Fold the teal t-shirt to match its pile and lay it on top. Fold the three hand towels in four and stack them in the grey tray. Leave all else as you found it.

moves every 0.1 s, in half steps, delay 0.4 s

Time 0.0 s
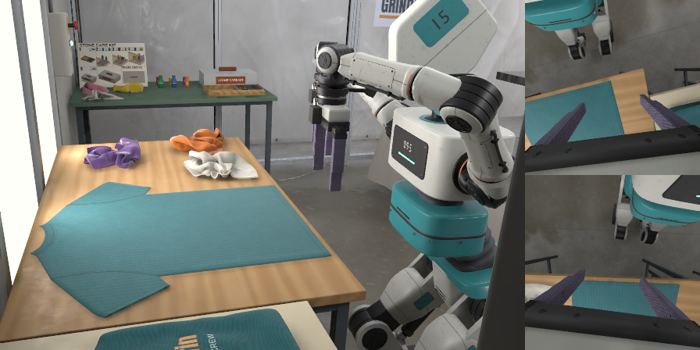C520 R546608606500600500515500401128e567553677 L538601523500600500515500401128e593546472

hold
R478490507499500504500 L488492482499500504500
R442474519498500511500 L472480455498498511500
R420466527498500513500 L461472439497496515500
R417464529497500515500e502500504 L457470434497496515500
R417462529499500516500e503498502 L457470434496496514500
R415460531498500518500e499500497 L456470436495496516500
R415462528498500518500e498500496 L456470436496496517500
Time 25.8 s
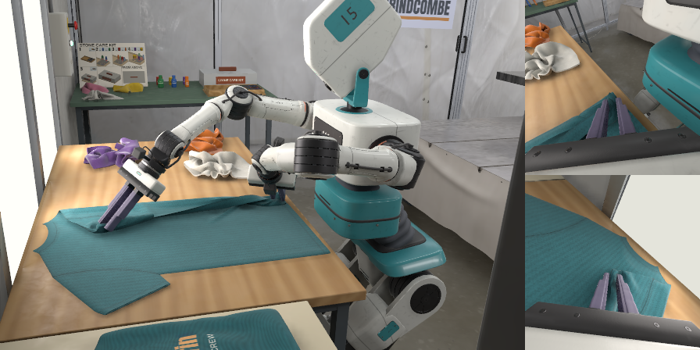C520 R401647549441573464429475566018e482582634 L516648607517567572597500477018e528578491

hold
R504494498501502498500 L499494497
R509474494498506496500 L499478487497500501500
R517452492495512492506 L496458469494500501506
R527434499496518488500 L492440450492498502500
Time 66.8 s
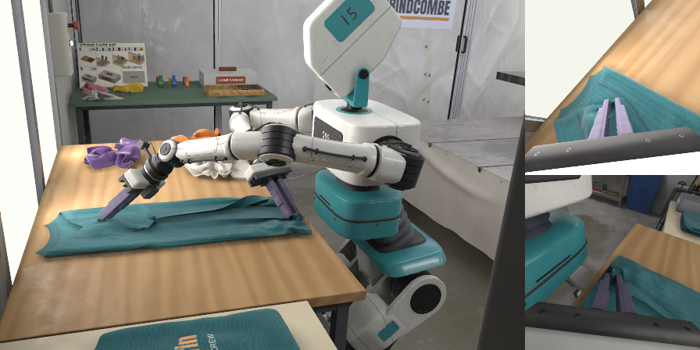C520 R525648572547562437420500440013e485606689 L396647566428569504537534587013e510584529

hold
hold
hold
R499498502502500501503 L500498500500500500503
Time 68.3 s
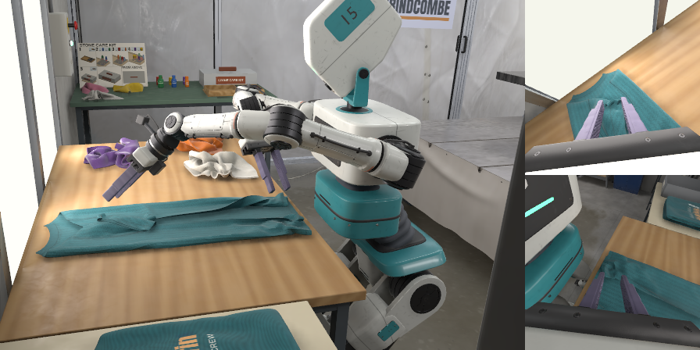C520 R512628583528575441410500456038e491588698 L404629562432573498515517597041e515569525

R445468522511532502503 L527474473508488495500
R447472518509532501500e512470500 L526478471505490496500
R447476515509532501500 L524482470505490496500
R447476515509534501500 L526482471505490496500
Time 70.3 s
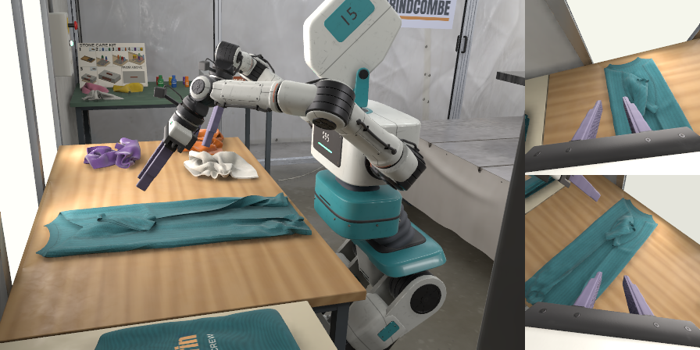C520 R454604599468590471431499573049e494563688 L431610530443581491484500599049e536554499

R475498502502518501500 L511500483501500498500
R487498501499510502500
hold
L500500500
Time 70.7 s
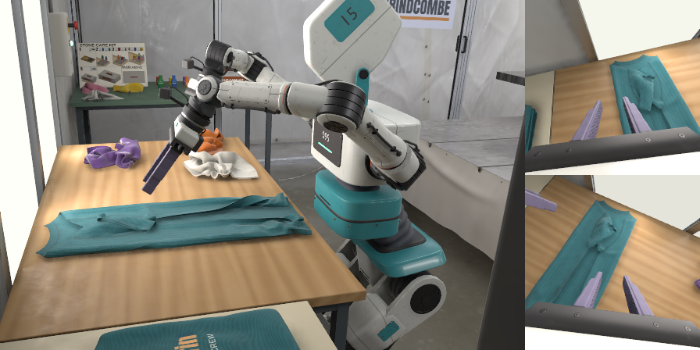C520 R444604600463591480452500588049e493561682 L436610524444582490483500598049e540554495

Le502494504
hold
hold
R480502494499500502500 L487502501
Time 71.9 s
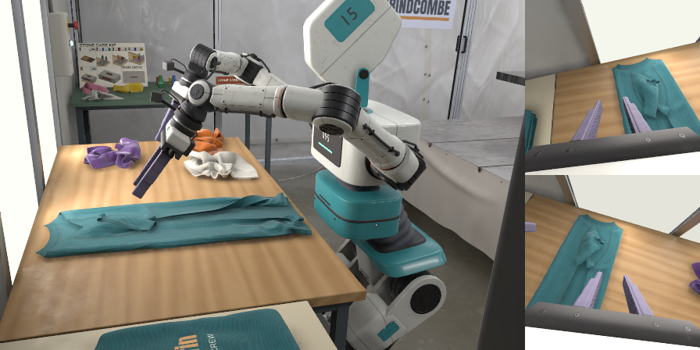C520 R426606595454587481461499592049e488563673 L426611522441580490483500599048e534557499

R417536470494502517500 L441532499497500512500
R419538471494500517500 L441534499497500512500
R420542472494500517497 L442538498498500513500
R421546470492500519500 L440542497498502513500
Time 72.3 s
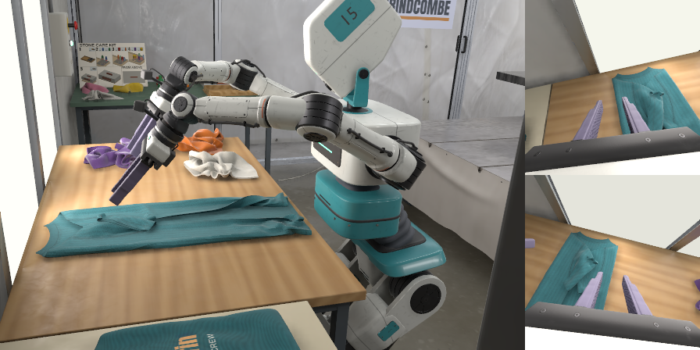C520 R407611588444580480465499594046e484568664 L414617522435575490484499599046e527564503

R424548470492500519500 L440542501498502513500
R428552472492500519500 L442546501497502515500
R434558473492498519500 L443552499497502515500
R441566473494496517500 L446558498498504513500
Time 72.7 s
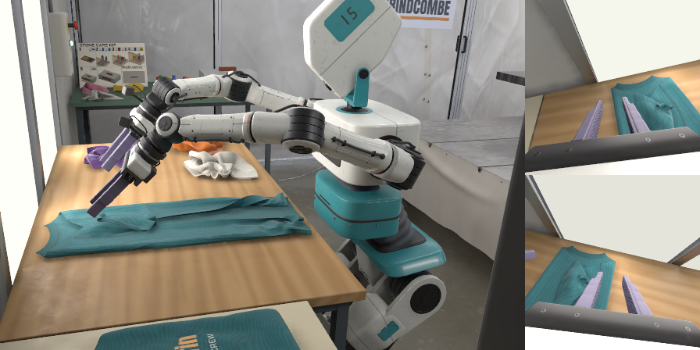C520 R389620582435572476465499594046e480577655 L400625522429569489484500599046e519573508

R448568478495496516500 L452558500498504513500
R462558482496496514500 L462550499498502511500
R473542487495498511500 L473536501499502509500
R486522493 L486516500
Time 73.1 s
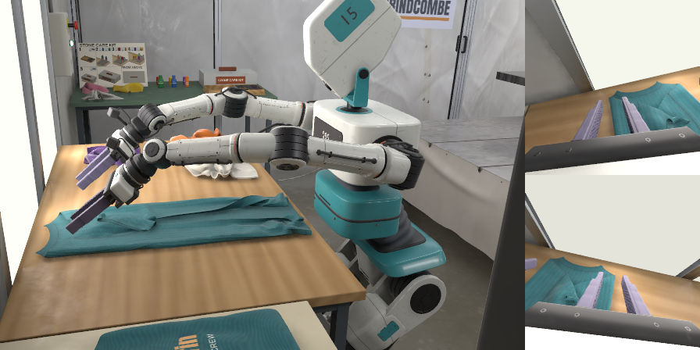C520 R374632576427562472464500593043e479590645 L388636521422561489486500599046e513586515

hold
R500498500 L500498500
hold
hold
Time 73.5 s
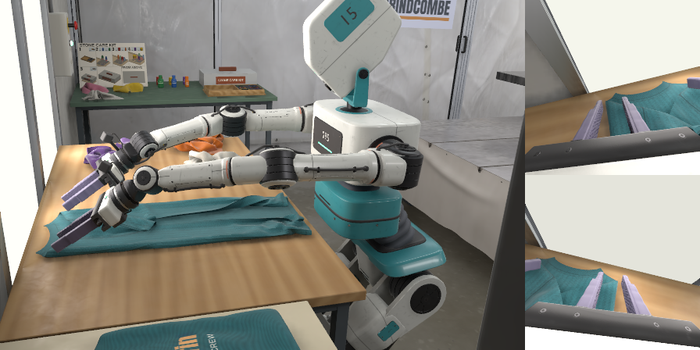C520 R366644573422555469463500593043e479599638 L380646521418556490488499599046e510597521

L500500500
R501504498 L500504500
R502512497 L498512503
R502520494 L497518505
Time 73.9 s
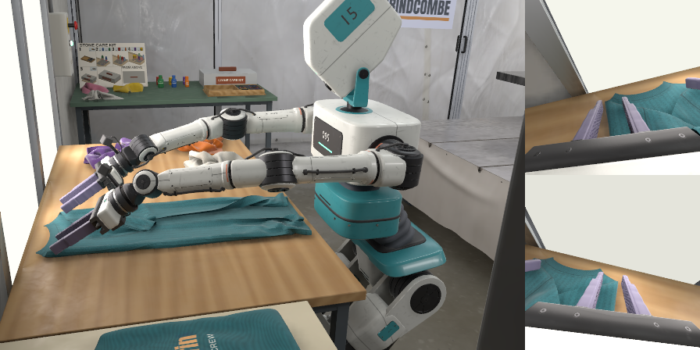C520 R366644573422554469463500593043e479599638 L380646521417555490488499599046e510597521

R502520494 L497520505
R502514497 L499514502
R501506498 L499506502
hold
hold
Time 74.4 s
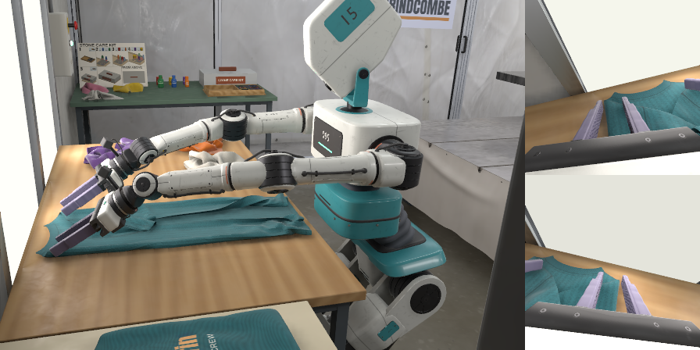C520 R366647572422554469463500593043e480601636 L380649522417556490488500599046e509600524

hold
R500502500 L502508501
R500506500
R500510500 L502510501
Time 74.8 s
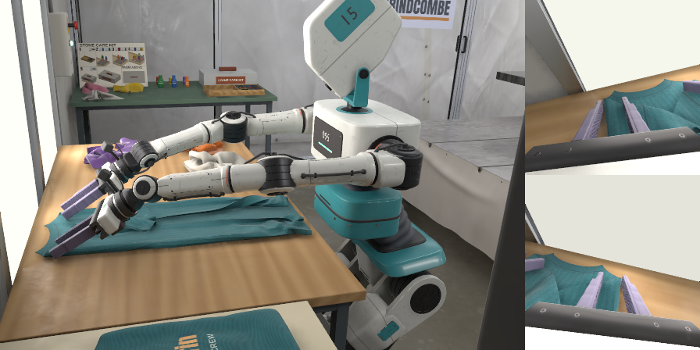C520 R367648572422554469463500593043e480601636 L379649522417555490488499599046e509600524

R498510499
R498508499 L502512501
R500510500
R500512500 L502514501
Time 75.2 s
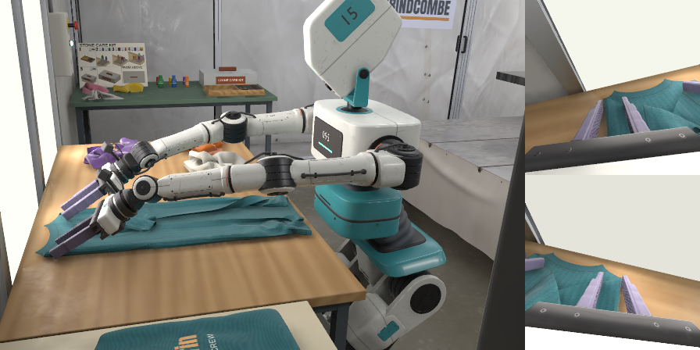C520 R367649572422554469463500593043e480602636 L379649522417555490488499599046e509600524

R500514500
R500516500
hold
R500516500503500499493 L502516501499500497491
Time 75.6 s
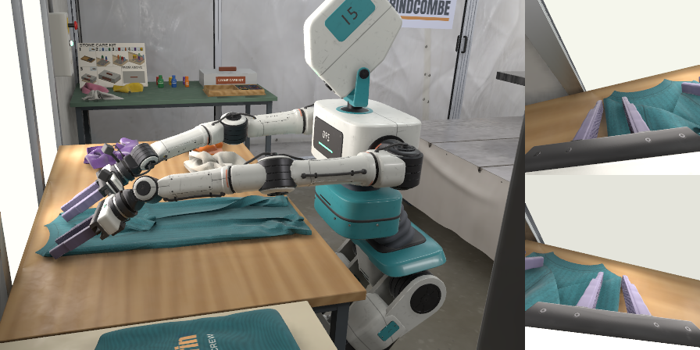C520 R367649572422554469463500593043e480603636 L379649522417555490488499599046e509600524

hold
hold
R499514502502500497500
hold
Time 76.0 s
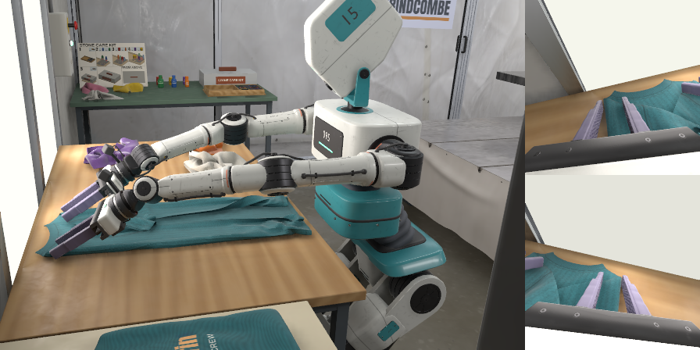C520 R367649572421553468463500593043e480603636 L379649522417554490488499599046e509601524

R501516503 L501516498498500496500
R499516502504500498493 L501516498498500496492
R500516500 L500516500
R502516501502502497492 L501516498499500497493
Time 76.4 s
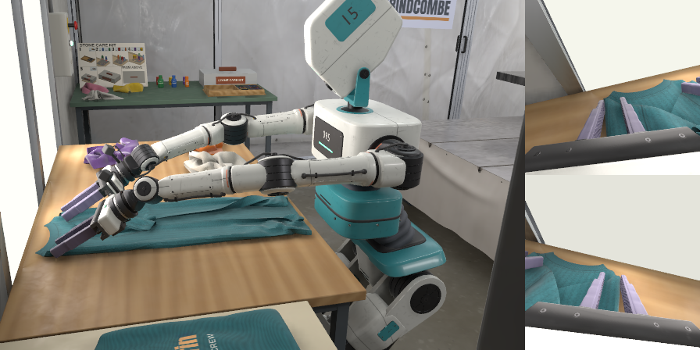C520 R367649571422553468462500593036e480603636 L379649522416554491488499599037e509601524

R500516500 L502516501
R499516502504500498493 L502516501498500496492
R502516501
R502516501501502498492 L502516501501498496493
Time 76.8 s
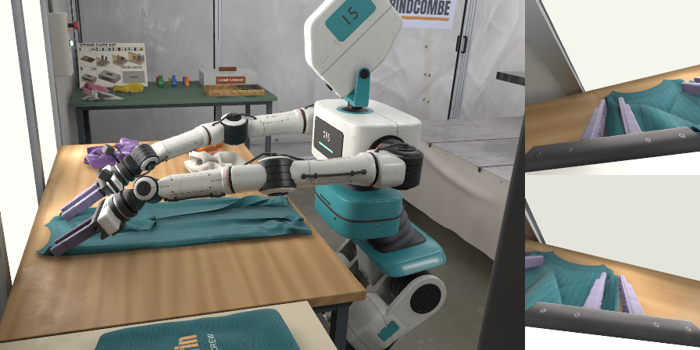C520 R367649571422553468462500592022e480603635 L379649523416554491488499599022e509601525

R500518500501502498492 L502516504501498496493
R500518500 L502518504
R503516499 L501518506
R503516499 L501516506
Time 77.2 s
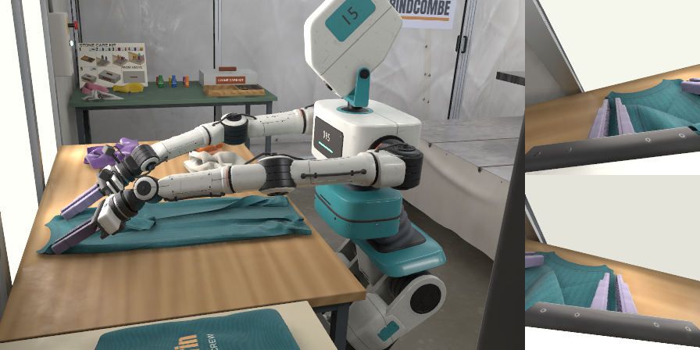C520 R367649570422553468462500592008e480603635 L379649524416554491489499599008e509601525

R501516498502500497500 L501516506
R502518497 L501516506
hold
hold
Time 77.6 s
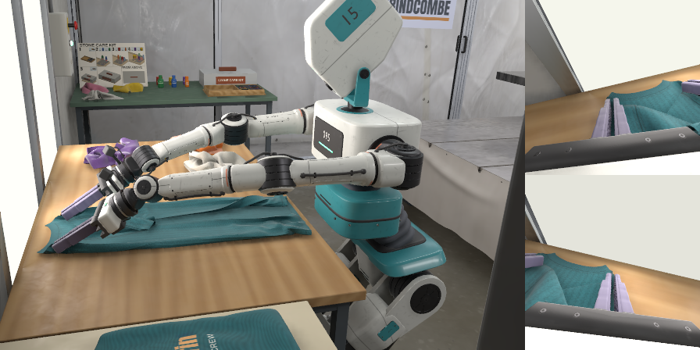C520 R367649570421553468462500593007e480603635 L379649524417554490488499599007e509601526

L502516504
hold
hold
R504502501 L505502503499502497500
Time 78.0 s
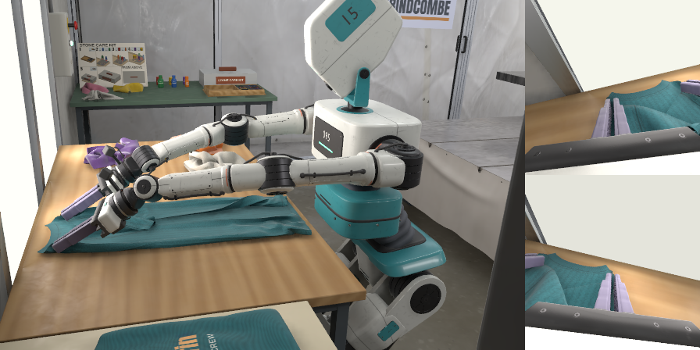C520 R367649569421553468463499593007e480603634 L379649524417554490488500599007e509601526

R508484503 L509486504
R511460505 L513460502499500497495
R514436507499500497500 L518436502
R516430508 L519430503
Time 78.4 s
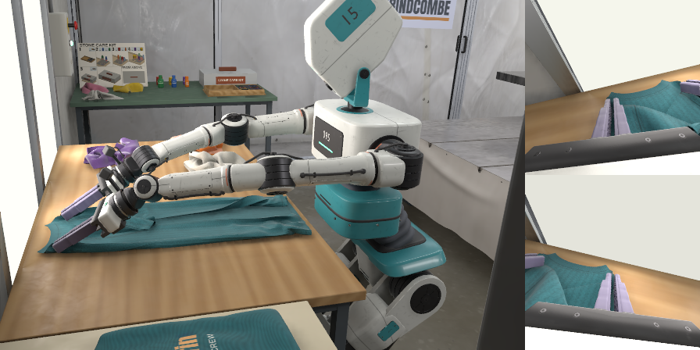C520 R368649569421553468462499593007e480603634 L379649525417554490488500599007e509601526

R517432506500500500500 L519434503500502500500
R520434506499498502500 L521434504499502502500
R522432507499498502500 L523434505501502503500
R523434508499498502500 L524434506501502503500
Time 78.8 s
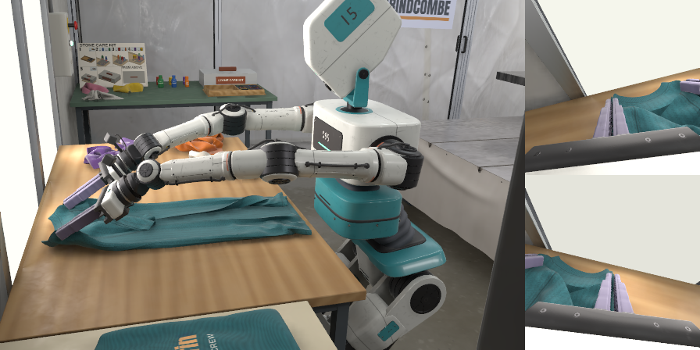C520 R370639570422554469463500593007e479596640 L382639525417555490488500599004e511591520

R524436506 L526434508499502504500
R529438507499500502500 L531436508499500504500
R533438507498498503500 L533440507501500503500
R537442510 L537442510501502503500e531452482
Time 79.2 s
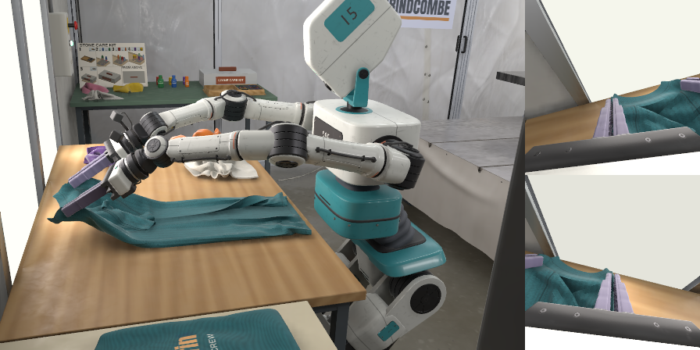C520 R375623572422553467461500592007e479585650 L388623527416553491489500599004e516577512

R540444512499498502500e513460535 L540446512501502503500e535452482
R546448511501498503500 L544450512499502502500
R549452513501498503500 L549454513499502502500
R552458515499496502500 L553456513
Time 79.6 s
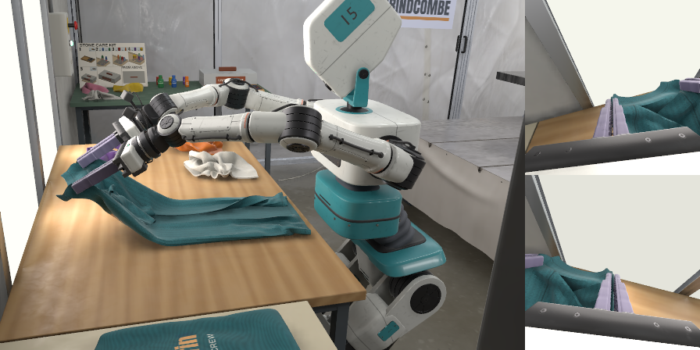C520 R383609574421551466461500592007e480577657 L395609528414551491490500600004e523566508

R552462515 L553460513501502503500
R543470511499498502500 L543470511
R532480506 L531482508
R516490505 L516492505
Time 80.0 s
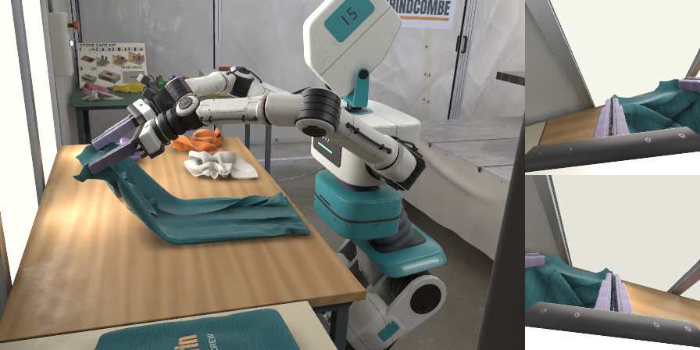C520 R392599576420549465459499591007e483571664 L404600531413549492491500600004e529559504

R503498502
hold
hold
hold
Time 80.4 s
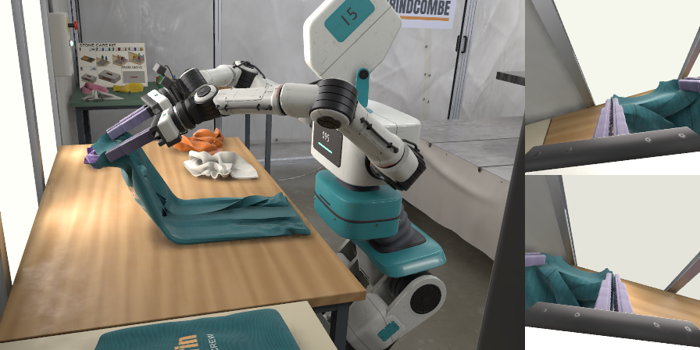C520 R401593579420548463458500591007e486567671 L413594533413548493492500600004e536553500

hold
hold
hold
hold
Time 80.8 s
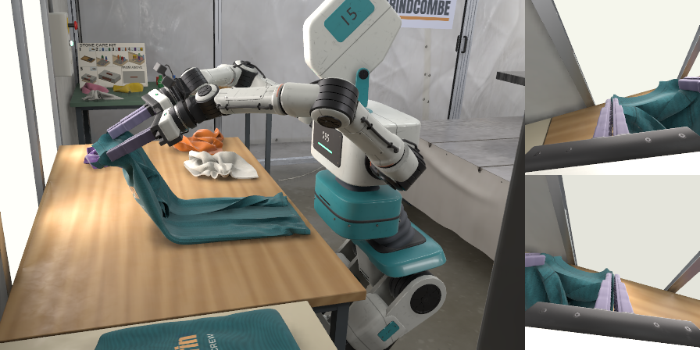C520 R401594579421548463458500591007e486567671 L413594533413548493492500600004e536553500

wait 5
B496500500
B485500500
B470500500
B457500500
L504494501 B448500500
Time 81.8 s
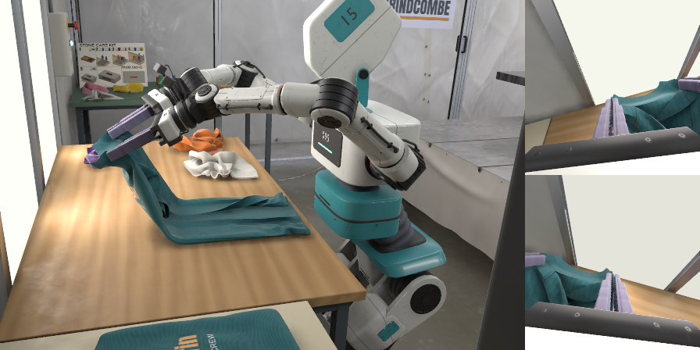C520 R401594579421549463458500591007e486567671 L413594533413548493492500600004e537553501

B444500500
B446500500
B453500500
B464500500
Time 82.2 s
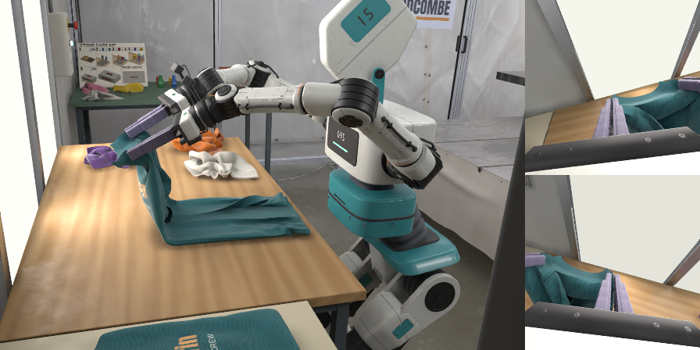C520 R414594582421548463458500591007e497567674 L427594537413548493492500600004e547553503

B478500500
hold
hold
B500500500
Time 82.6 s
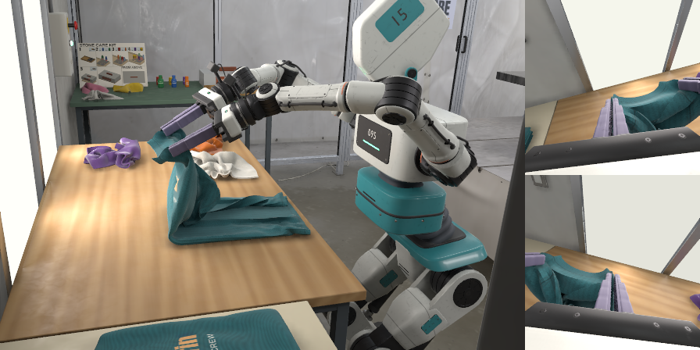C520 R438593588420548463458500591007e523567681 L451593543413548493492500600004e574553510

hold
hold
hold
hold
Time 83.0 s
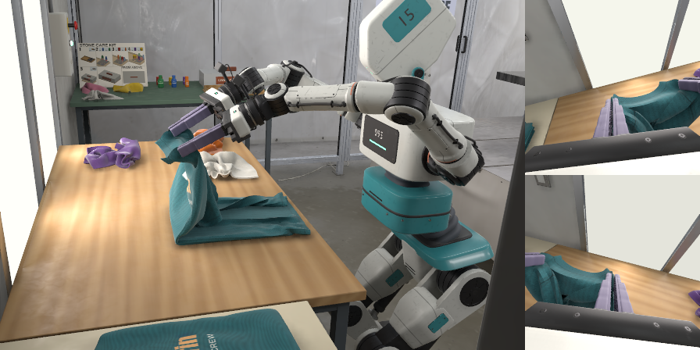C520 R440594589421549463458500591007e525567682 L452594543413549493492500600004e576553511

hold
hold
hold
hold
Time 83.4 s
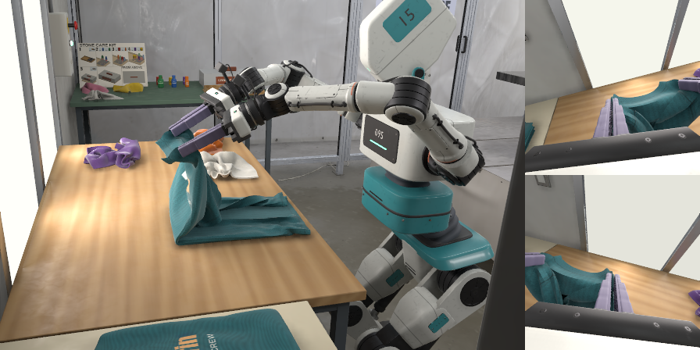C520 R440594589421548463458500591007e525567682 L453594544413548493492500600004e576553511

hold
hold
hold
hold
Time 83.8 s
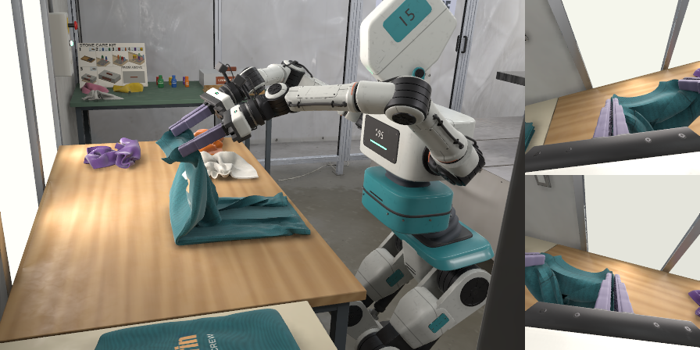C520 R440594589421548463458500591007e525567682 L453594544413548493492500600004e576553511

hold
hold
hold
hold
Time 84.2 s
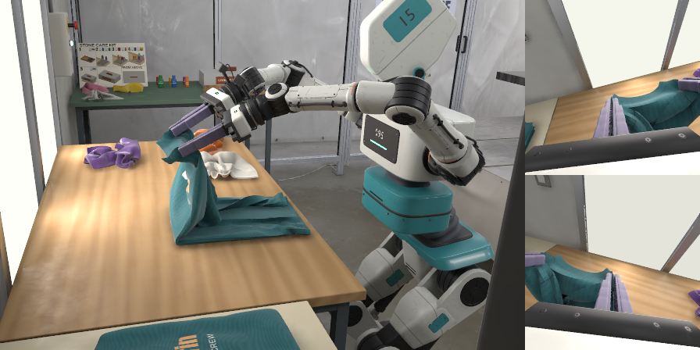C520 R440594589421548463458500591007e525567682 L453594544413548493492500600004e576553511

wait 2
R502500501 L502500501
R512502503 L512502503
R526506508499500502500 L527506506499500502500
R543510511 L543510511
R555514514499498502500 L553516513501502503500
R558518514499498502500 L557520516501502503500
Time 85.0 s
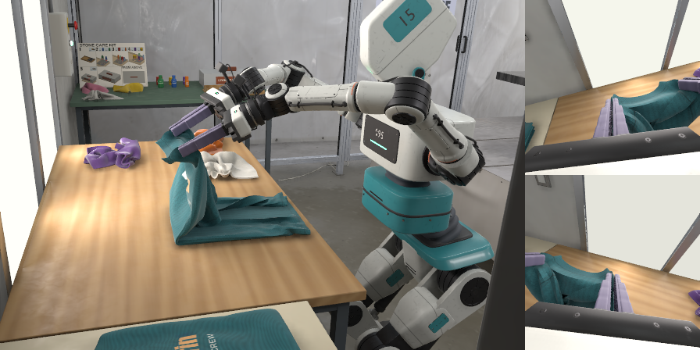C520 R440594589421548463458500591007e525567682 L453594544413548493492500600004e576553511

R557522516499498502500 L556522513e525494483
R555526514e512502529 L555526514500500500500e521494485
R555528514e510502525 L555528514e518498483
R554530512500498500500e506506523 L554532512500502500500e515502484
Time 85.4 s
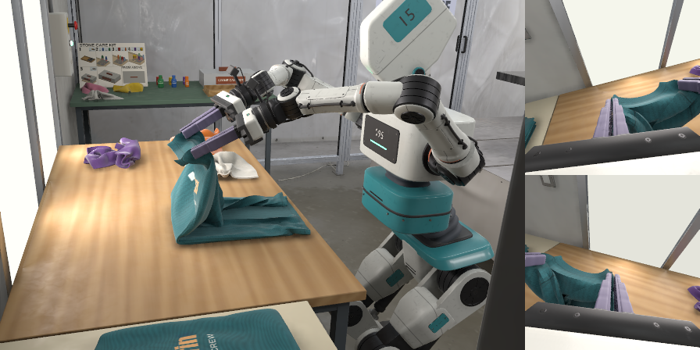C520 R451596592420547462457500590007e527568690 L463596546412546493492500600004e582551505

R552534512e506508520 L552534512e513504484
R549538513 L549536513e509508487
R547540512 L547540512e505510489
R544542512 L546542511e500512488
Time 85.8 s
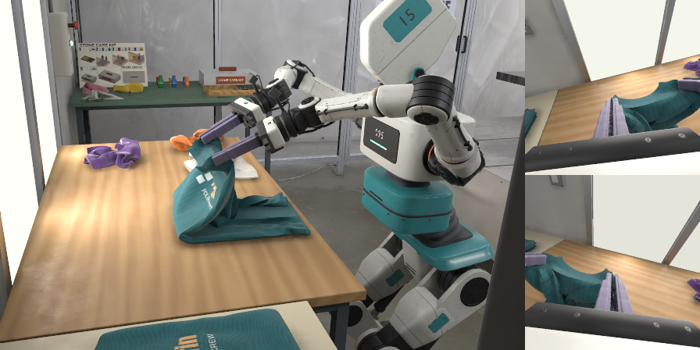C520 R462601595420546461456500590007e529569695 L474601549411546494493500600004e586551503

R544544512500498500500 L544544510500502500500e497512491
R543546511 L541548510
R539550509501498498500 L539550509
R538550508 L538550508
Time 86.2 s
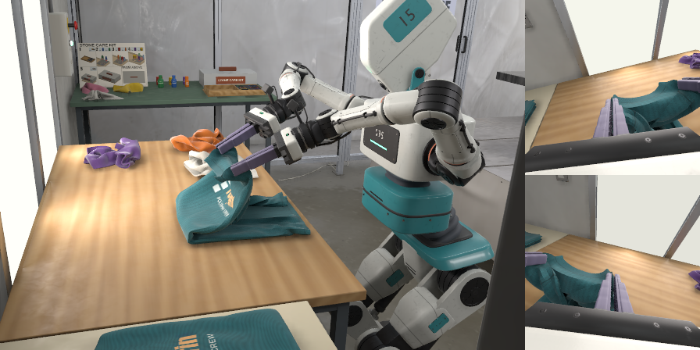C520 R473609597420545460456500590007e530571699 L485609552411545494494500600004e588553500

R535552509 L535552509499502497500e484520499
R533554507 L532554509e480520501
R532556506501498498500 L531556508
R529556507e492524495 L529556507501502498500e473550490
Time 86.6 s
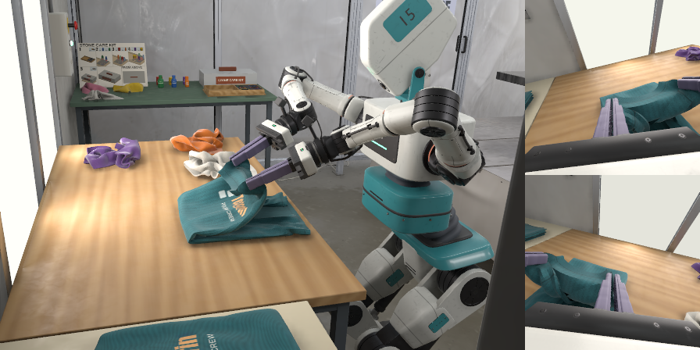C520 R483621600421546459454500589007e529577701 L495621554411545495495500600004e585558497

R526556508501498498500e491524492 L526556508e474556488
R521546504 L519546503
R512532503501500498500 L514534504498502499500
R506518502 L508518503
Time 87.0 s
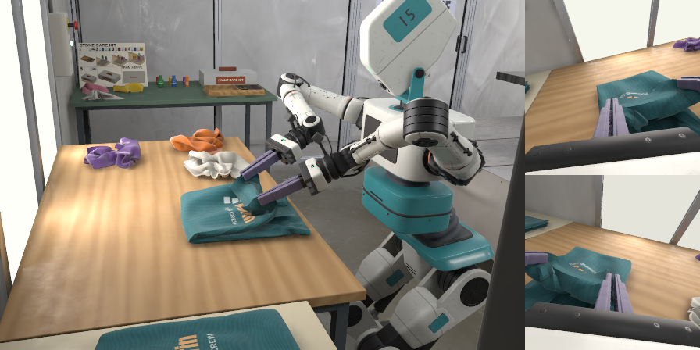C520 R490633602421546459454500589007e527583700 L503633556411546496496500600004e580565496

R503506499
hold
hold
hold
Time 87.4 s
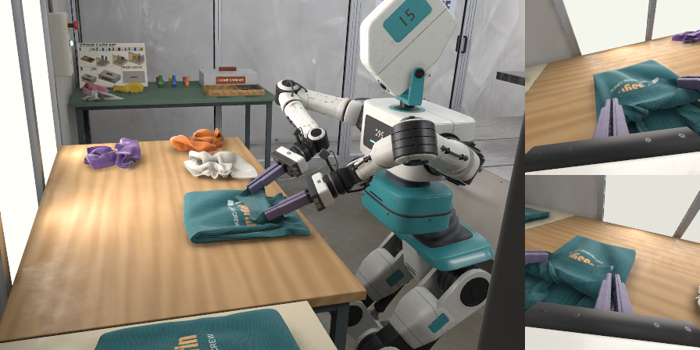C520 R494641603422547459453500588007e525587699 L506642557412547497497500600004e576571496

hold
hold
L499500497
hold
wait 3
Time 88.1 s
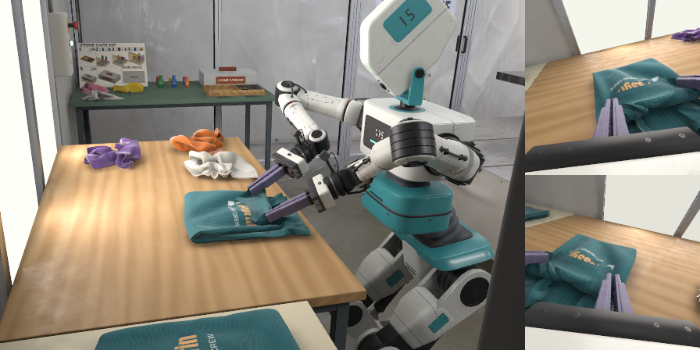C520 R494642603422547459453500588007e525587699 L506642557412547497497500600004e577571495

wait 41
R502504494 L504504493
R504506486 L508506484e516518475
R505506482 L511508479e522526469
R504506483500500500505 L510506480500500500510e522522474
R503504492 L506504487500500500508
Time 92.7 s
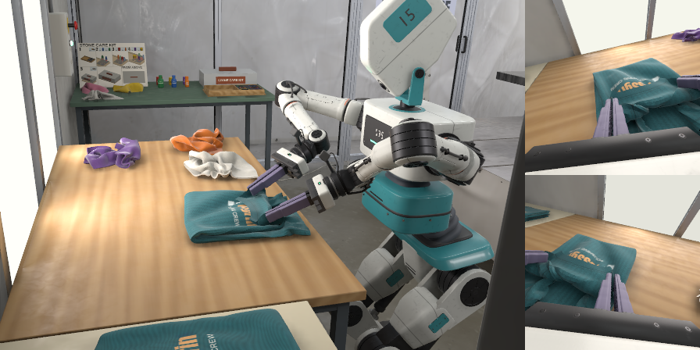C520 R494642602422547459453500588007e525587698 L507642556412547497497500600004e577572495

R501502498
hold
hold
hold
